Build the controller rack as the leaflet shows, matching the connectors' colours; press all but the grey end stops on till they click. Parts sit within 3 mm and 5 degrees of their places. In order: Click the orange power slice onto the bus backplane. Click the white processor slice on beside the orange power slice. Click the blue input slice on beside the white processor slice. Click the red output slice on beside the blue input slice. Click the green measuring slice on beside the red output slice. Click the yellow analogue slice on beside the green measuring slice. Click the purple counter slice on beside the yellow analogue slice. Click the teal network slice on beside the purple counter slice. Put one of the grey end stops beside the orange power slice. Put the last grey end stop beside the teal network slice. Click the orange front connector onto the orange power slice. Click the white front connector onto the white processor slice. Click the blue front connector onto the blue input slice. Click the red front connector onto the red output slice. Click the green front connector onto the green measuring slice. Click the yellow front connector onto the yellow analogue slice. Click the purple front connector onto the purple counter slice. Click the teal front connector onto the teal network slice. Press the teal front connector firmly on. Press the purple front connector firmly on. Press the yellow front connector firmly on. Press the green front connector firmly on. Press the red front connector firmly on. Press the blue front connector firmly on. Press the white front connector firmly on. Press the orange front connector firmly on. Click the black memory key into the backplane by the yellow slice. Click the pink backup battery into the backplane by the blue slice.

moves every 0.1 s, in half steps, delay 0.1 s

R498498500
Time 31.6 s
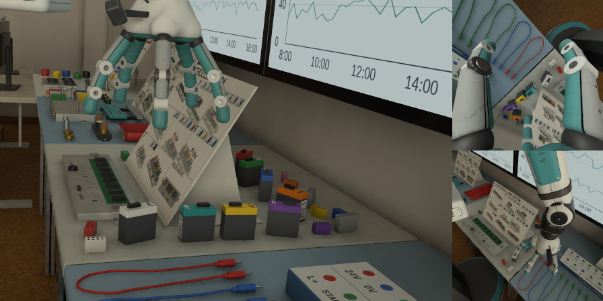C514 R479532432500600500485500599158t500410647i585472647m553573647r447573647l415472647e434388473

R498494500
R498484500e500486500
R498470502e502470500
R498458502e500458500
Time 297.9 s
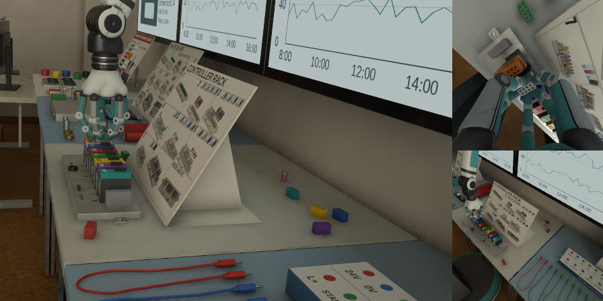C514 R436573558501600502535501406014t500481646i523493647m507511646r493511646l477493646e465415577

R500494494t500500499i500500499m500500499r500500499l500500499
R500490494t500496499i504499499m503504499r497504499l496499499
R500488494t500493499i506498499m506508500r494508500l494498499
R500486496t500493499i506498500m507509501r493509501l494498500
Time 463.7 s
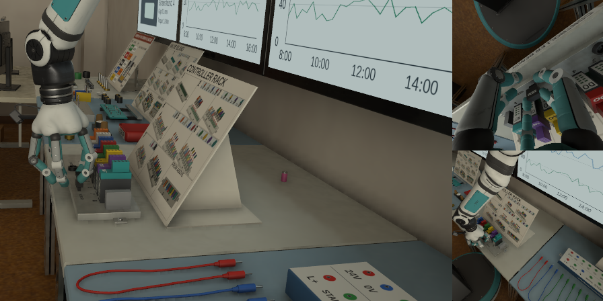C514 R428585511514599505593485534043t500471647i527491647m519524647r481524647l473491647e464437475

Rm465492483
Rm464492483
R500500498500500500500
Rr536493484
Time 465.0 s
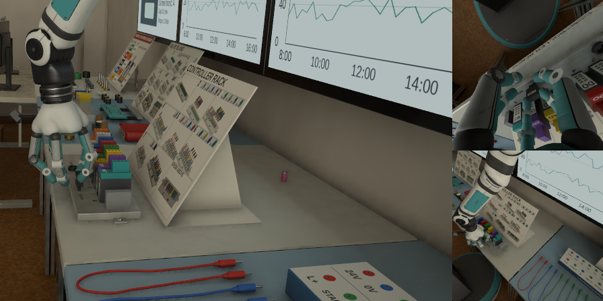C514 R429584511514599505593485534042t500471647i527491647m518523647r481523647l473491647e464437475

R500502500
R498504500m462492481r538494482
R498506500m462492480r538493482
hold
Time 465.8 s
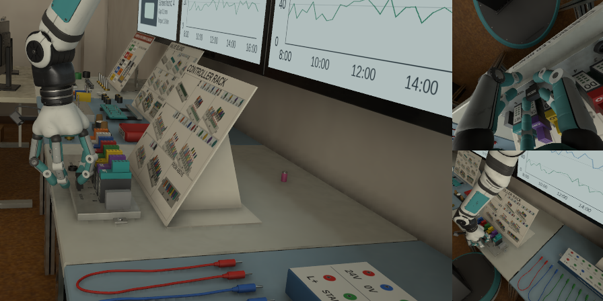C514 R429585511514599506593485535042t500471647i527491647m518522646r481522646l473491647e464437475

Rr539494482
R498498500m462492481
R498494500
R498492502
R500494504
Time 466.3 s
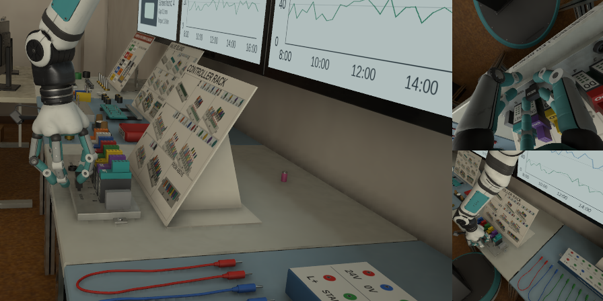C514 R429584511514599506593485534041t500471647i527491647m518522646r481521646l473491647e464437475

R500498504
R500502502
R500504500
R498506500
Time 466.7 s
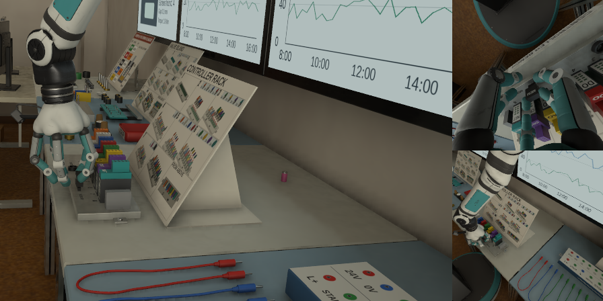C514 R429584511514599505593485535041t500471647i527491647m518522646r481521646l473491647e465437476

hold
Rm462493481
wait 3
Rm462494482
hold
Rr539495483
hold
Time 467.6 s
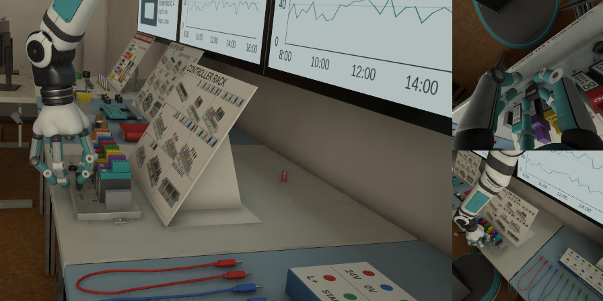C514 R429585511514599505593485534041t500471647i527491647m518522646r481521646l473491647e464437476

R500498500
R500494500
R498492502
hold
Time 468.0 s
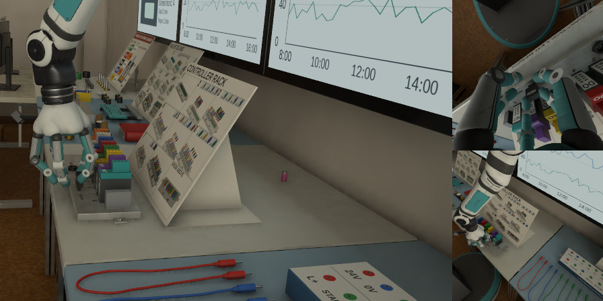C514 R429584511514599505593485534041t500471647i527491647m518522646r481521647l473491647e465437476

R498500502
R498502502
R500504502r538496483
R500506500m462494482
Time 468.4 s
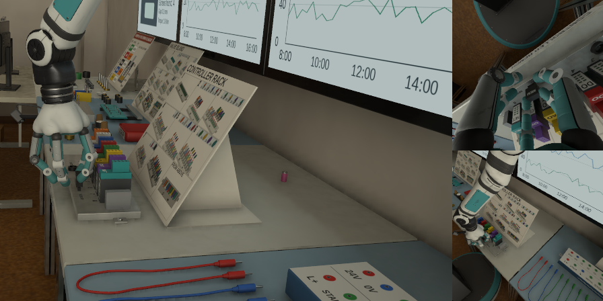C514 R429585512514599505593485534041t500471647i527491647m518522646r481521647l473491647e465437477

R498504500
R498502500
hold
hold
hold
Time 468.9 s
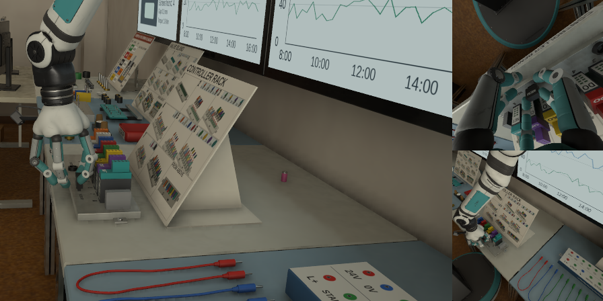C514 R429585512514599505593485535041t500471647i527491647m518522646r481521647l473491647e465438477

hold
R500504500
R500508500
R498512500r538497483
R498514500
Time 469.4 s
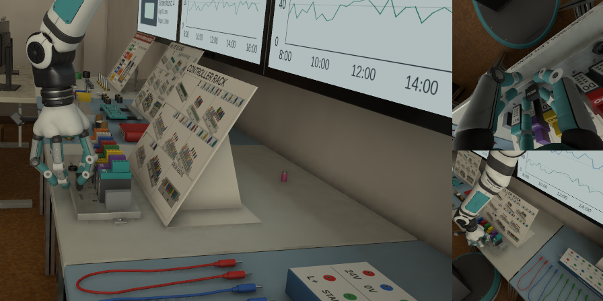C514 R429586512514599506593485535041t500471647i527491647m518522646r481521646l473491647e465438477

R498514500
R498512500m462495483r537497483
hold
hold
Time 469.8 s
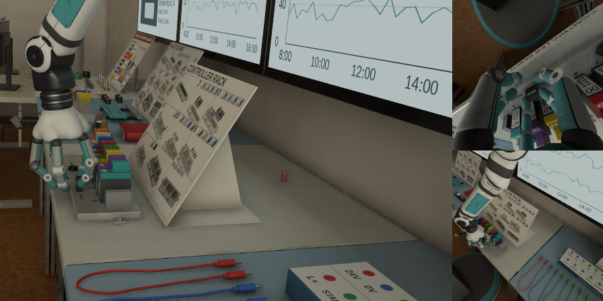C514 R429587512515599506593484535041t500471647i527491647m518522646r481521646l473491647e464440476

R500502500
R500498500
R498498500
R498498500
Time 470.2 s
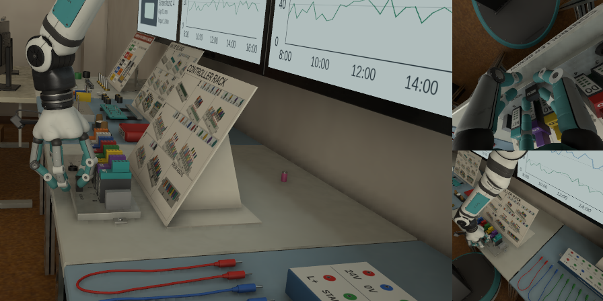C514 R429587512514599506593485534041t500471647i527491647m518522646r481521646l473491647e465440477

hold
Rr537497484
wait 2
R498500500t500498500i502499500m464497483r536499485l498499500
Ri501499500l499500500
R496500500t500495500i504498500m466500484r534502486l496499500
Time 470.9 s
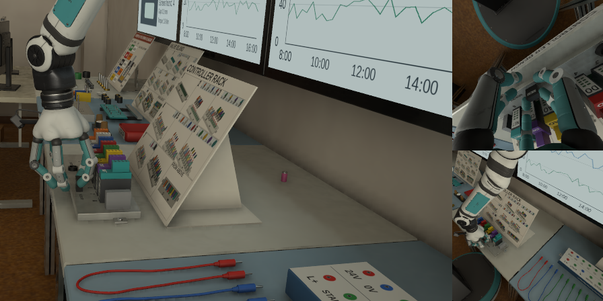C514 R429587512514599505593485535042t500471647i528491647m518522647r481522646l472491647e465439477

R496500498t500499500i501500500m465498484r535500485l499500500
R494502498t500497500i504499500m467501485r533503486l496499500
R494500498t500499500i501500500m466499485r534502486l499499500
R492500498t500496500i504499500m468502486r531504487l495498500
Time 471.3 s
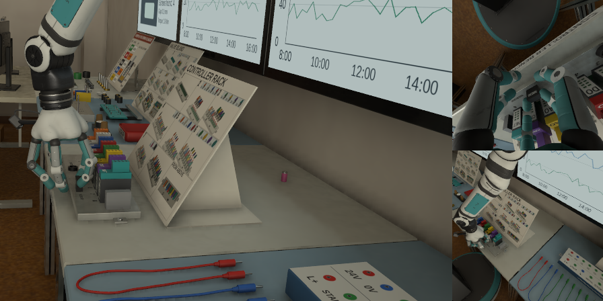C514 R428587511514599505593485534047t500467647i531490647m518526646r481525646l469490647e464440476

R492500498t500499500i501500500m468499486r532502487l499499500
R492500498t500496500i504499500m470501486r530504488l496499500
R494500498t500499500i502499500m470498487r531501488l499500500
R494500498t500496500i505498500m472500488r529503489l496499500
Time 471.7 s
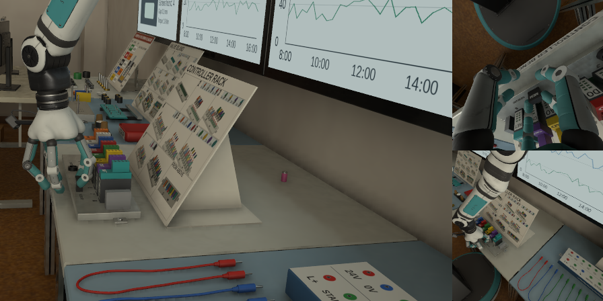C514 R427587511514599505593485534056t500464647i534489647m518532646r481531646l466489647e462440473

R494500498t500499500i502499500m471498488r529500489l498500500
R492500498t500495500i504499500m473500489r526502490l495499500
R494500498t500499500i501500500m472497489r527500490l498499500
R494500498t500495500i504499500m474499489r525502491l496498500
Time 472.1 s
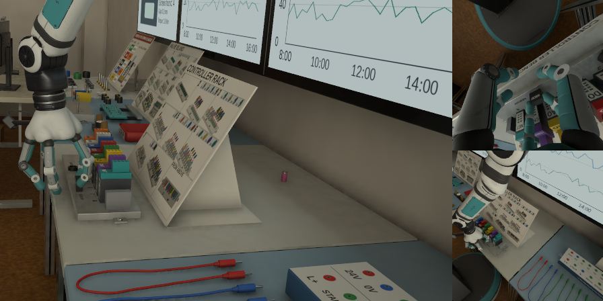C514 R425588510514599505593485535064t500461647i537488647m518536646r481536646l463488647e460441471

R494500498t500494500i506498500m477501490r523504491l494498499
Rt500492500i508497500m479502491r521506492l492498500
Ri506498500m481501492r520505493l494498500
Rm482500493r519503494
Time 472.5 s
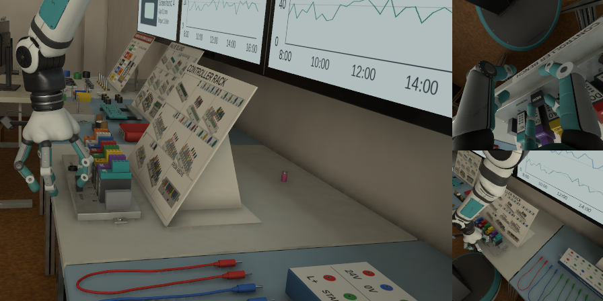C514 R424588510514599505593485534075t500454647i543486647m519541645r481541645l457486647e458442469

Rm483499495r518502495
Rm484499496r516502496
Rm485499497r515502497
Rm486498497r514501497
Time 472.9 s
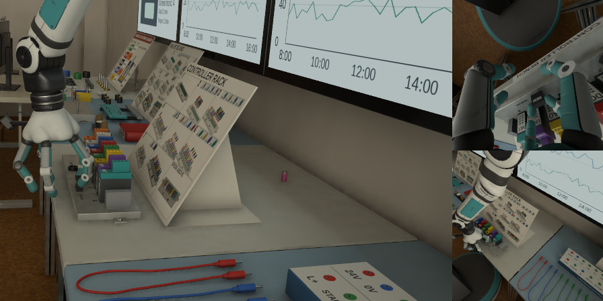C514 R424588510513599505593486534077t500452647i545485647m519542644r481542645l455485647e458442469

Rm487498498r513501498
Rm488498498r512501498
Rm490498498r510501499
Rm491498498r509500499
Rm492497499r508500499
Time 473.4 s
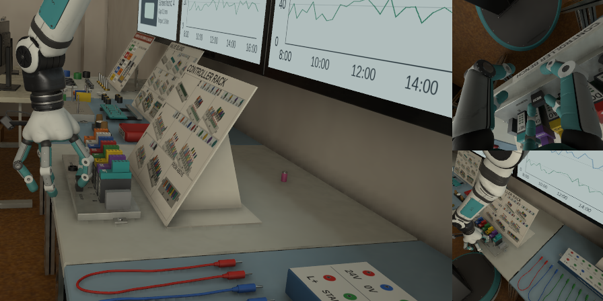C514 R424588510514599505593485534077t500452647i545485647m519541645r480542646l455485647e458441469

Rm493497499r507500499
Rm494497499r506500499
Rm496498499r504500499
Rm497498499r503500500
Rm498498500r502500500
Rm499498500r501500500
Rm500498500r500499500
Rm501498500r499500500
Rt500499500i501500500m502499500r498500500l499500500
Rt500498500i502499500m504500500r496502500l498499500
R498498500m507501501r493500501
hold
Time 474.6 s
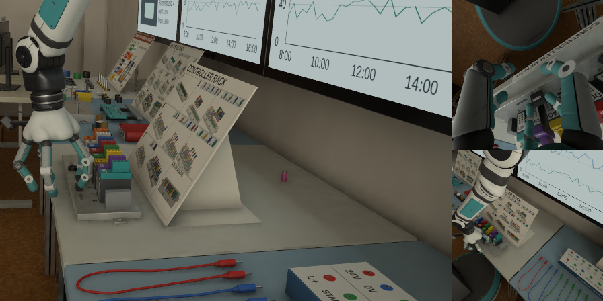C514 R425588510514599505593485534078t500451647i546485647m524539646r477541646l454485647e458441469

Rr495499500
Rm502501500
hold
hold
R494484500
